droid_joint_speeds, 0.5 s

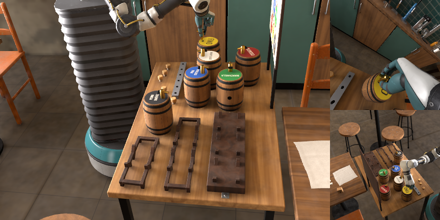R joints 21 28 99 62 -99 -52, 464 -280 191, -2 -1 -100, 38 93 -2, 8, tips 15 35 124, 24 58 125, 6 58 125, -10 42 56, -22 42 51. Torso joints 427. Base. Camera 235 -1785 918, 1 80 -60, 99 -8 -10

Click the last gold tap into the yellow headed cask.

[-0.01, 0.03, 0.03, 0.03, 0.02, 0.01, 1.00, 0.000, 0.000, 0.000, 0.000, 0.000, 0.000, 0.000, 0.000, 0.000, 0.000, 0.000, 0.000, 0.000, 0.000, 0.000, 0.000, 0.000, 0.000, 0.000]
